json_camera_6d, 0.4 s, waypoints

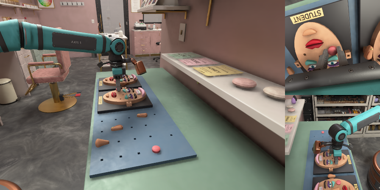R -135 -40 885, 1 90 43, -22 -42 88, 26. Camera 418, -1 -90 -43
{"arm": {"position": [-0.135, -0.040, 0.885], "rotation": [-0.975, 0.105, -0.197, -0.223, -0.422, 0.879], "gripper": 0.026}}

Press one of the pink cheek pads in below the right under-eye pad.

{"arm": {"position": [-0.135, -0.036, 0.887], "rotation": [-0.975, 0.106, -0.196, -0.223, -0.422, 0.879], "gripper": 0.000}}
